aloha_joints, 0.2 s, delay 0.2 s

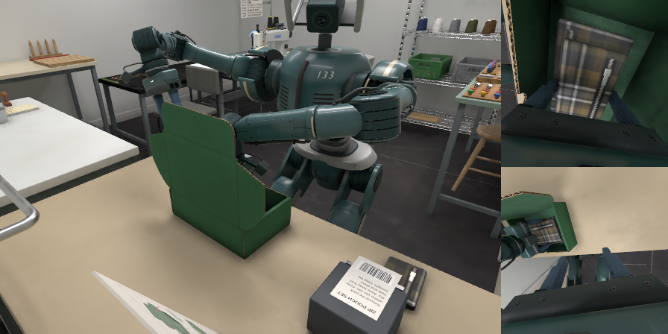R joints 123 62 -106 106 -57 85 -135, 418 -235 203, 0 34 -94, -3 -94 -34, 65. L joints 99 15 -105 91 -82 78 -17, 453 13 33, 0 0 -100, 100 -2 0, 94. Torso joints 265. Base. Camera 930 487 501, -67 -58 -47, -65 76 -1
[1.723, 0.257, -1.824, 1.580, -1.422, 1.359, -0.303, 0.85, 2.151, 1.084, -1.845, 1.848, -1.000, 1.488, -2.351, 0.59, 0.265, 0.000, 0.000, 0.000]

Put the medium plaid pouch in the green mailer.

[1.724, 0.256, -1.824, 1.580, -1.422, 1.359, -0.303, 0.99, 2.151, 1.084, -1.845, 1.848, -1.000, 1.488, -2.351, 0.59, 0.265, 0.000, 0.000, 0.000]
